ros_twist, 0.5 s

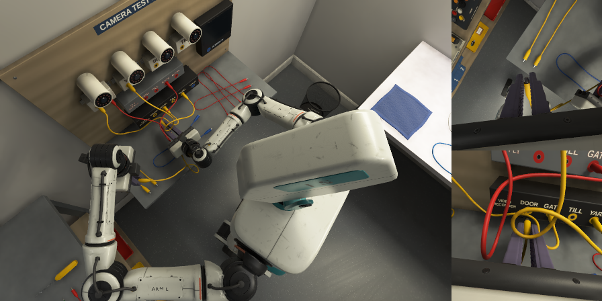R 592 -54 79, 92 -18 -34, -19 -98 0, 13. L 482 194 196, 0 0 -100, 56 -83 0, 12. Base. Camera 149 198 1038, 16 -30 -94, -82 -57 4

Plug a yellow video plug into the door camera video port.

right_twist: {linear: {x: 0.023, y: -0.006, z: 0.004}, angular: {x: 0.00, y: 0.00, z: 0.00}}
right_gripper: {position: 0.000}
left_twist: {linear: {x: 0.000, y: 0.000, z: 0.000}, angular: {x: 0.00, y: 0.00, z: 0.00}}
left_gripper: {position: 0.000}
cmd_vel: {linear: {x: 0.000, y: 0.000}, angular: {z: 0.000}}
